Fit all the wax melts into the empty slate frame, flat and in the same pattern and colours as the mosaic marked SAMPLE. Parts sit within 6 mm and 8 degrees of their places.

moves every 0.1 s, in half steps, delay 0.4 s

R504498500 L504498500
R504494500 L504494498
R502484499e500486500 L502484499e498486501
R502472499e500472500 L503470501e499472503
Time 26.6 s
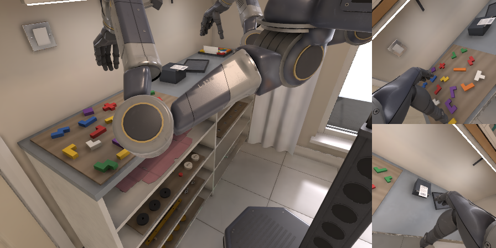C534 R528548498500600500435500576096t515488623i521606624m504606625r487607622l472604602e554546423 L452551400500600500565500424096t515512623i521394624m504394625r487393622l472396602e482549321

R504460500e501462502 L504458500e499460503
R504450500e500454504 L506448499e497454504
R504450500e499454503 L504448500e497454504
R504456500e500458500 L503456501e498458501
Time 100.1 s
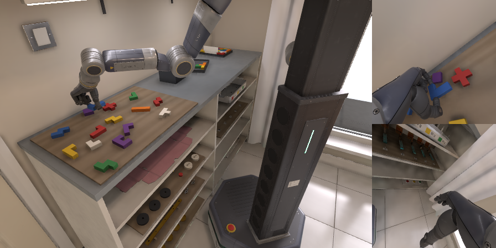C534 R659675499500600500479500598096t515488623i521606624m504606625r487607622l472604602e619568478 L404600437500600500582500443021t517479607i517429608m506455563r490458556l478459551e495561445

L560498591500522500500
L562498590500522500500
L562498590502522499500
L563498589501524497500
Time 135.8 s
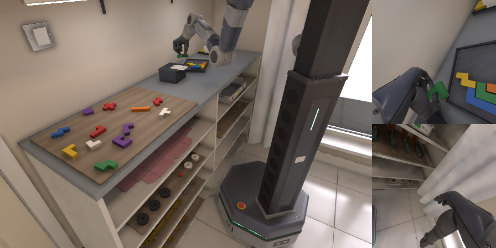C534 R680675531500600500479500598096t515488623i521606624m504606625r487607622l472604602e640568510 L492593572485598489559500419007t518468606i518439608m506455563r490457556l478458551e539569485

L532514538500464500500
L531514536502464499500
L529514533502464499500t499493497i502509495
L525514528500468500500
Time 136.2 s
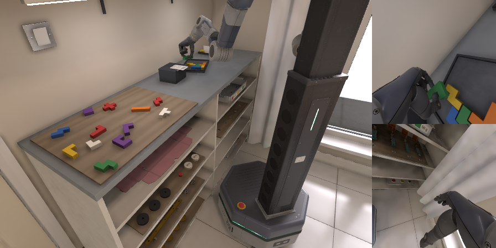C534 R680675531500600500479500598096t515488623i521606624m504606625r487607622l472604602e640568510 L499598581488598486579501439007t518468606i518439608m506455563r490457556l478458551e539566495

L520514523500474500500
L514510515502482499500
L510504506502488499500
L505502502500494500500
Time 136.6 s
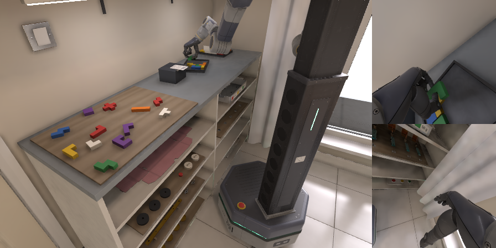C534 R680675531500600500479500598096t515488623i521606624m504606625r487607622l472604602e640568510 L506602589492598483593501463007t518468606i518439608m506455563r490457556l478458551e540560507

hold
hold
hold
hold
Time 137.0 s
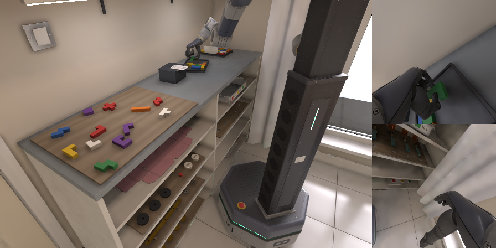C534 R680675531500600500479500598096t515488623i521606624m504606625r487607622l472604602e640568510 L509604593495598483597501475007t517468606i518438608m506455563r490457556l478458551e542555515

hold
L498500496
hold
hold
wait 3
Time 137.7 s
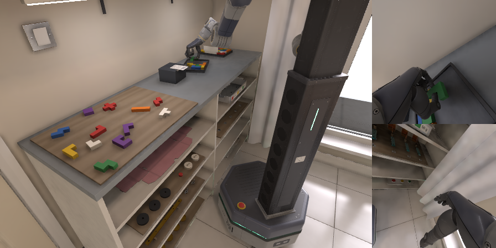C534 R680675531500600500479500598096t515488623i521606624m504606625r487607622l472604602e640568510 L509605593495598482597501475007t517468606i518439608m506455563r490457556l478458551e542555516

hold
L503502501499494503500
L506504504500490504500
L505500502499492503500t501494498
L502500499
L499502498
L499504498
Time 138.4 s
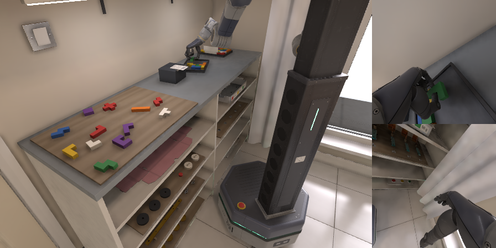C534 R680675531500600500479500598096t515488623i521606624m504606625r487607622l472604602e640568510 L509605593494598482597502477007t517468606i518439608m506455563r490457556l478458551e542554516

L499506498
L501506497
L500508496
L499510494
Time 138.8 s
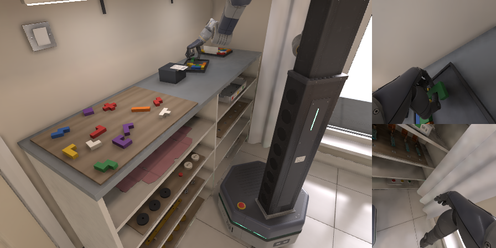C534 R680675531500600500479500598096t515488623i521606624m504606625r487607622l472604602e640568510 L510606594494598481598503480007t517468606i518439608m506455563r490457556l478458551e543553518

L500508496
L501508497
L501506497
L499504498
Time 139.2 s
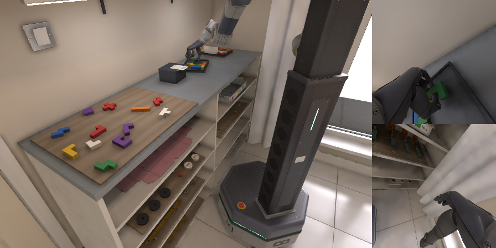C534 R680675531500600500479500598096t515488623i521606624m504606625r487607622l472604602e640568510 L509608593494598481598503480007t517468606i518439608m506455563r490457556l478458551e543553518

hold
hold
L501498497
hold
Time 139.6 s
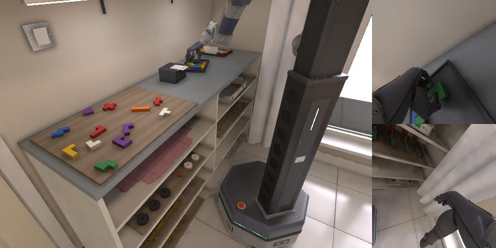C534 R680675531500600500479500598096t515488623i521606624m504606625r487607622l472604602e640568510 L509610593494598481598503480007t517468607i518439608m506455563r490457556l478458551e543553518

hold
hold
hold
hold
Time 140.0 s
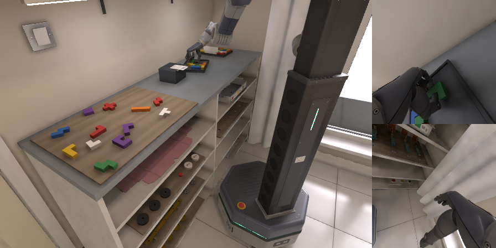C534 R680675531500600500479500598096t515488623i521606624m504606625r487607622l472604602e640568510 L509610593494598481598503480007t517468607i518439608m506455563r490457556l478458551e543553518

Lt501497499i501505498
Lt499500500i500501500
Lt500502500i500498500
Lt500503500i500497500
Lt500505501i500496499
Lt500505500i499495500m500501503r500501502l500501501
Lt500503500m500501507r501504504l500500503
Lm500502507r500501505l500501503
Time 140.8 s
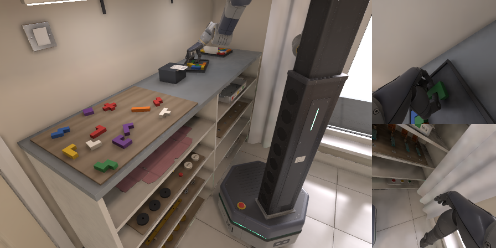C534 R680675531500600500479500598096t515488623i521606624m504606625r487607622l472604602e640568510 L509610593494598481598503480007t517469607i518438608m506455563r490457556l478458551e543553518

Lm500500506r500501503l501502506
Lm500500504r500499505
Lm500500503l500500503
Lm500500502l500500502
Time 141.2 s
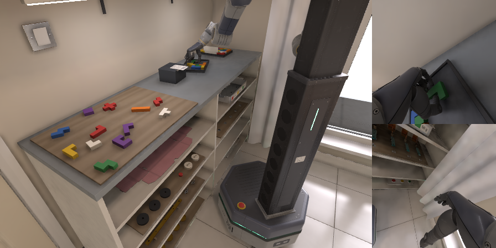C534 R680675531500600500479500598096t515488623i521606624m504606625r487607622l472604602e640568510 L509610593494598481598503480016t517475607i518432608m506456566r490458557l478459552e543553518

Lr500500502
L500490496t499507500i499492500m500500501
L499474494t498510501i498489500r500501501l501500501
L490462480503498501500r500501501
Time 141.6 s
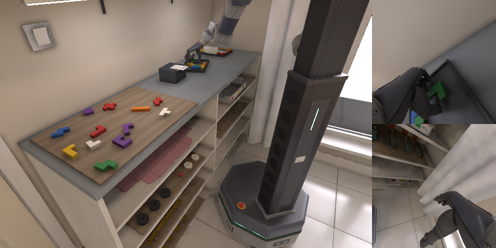C534 R680675531500600500479500598096t515488623i521606624m504606625r487607622l472604602e640568510 L509610593494598481598503480016t518475607i517432608m506457573r490459563l478461558e543553518

L479454457503494501500i499496500e483524464
L469450433502490499500
L462450416502488499500
L458454409502488499500
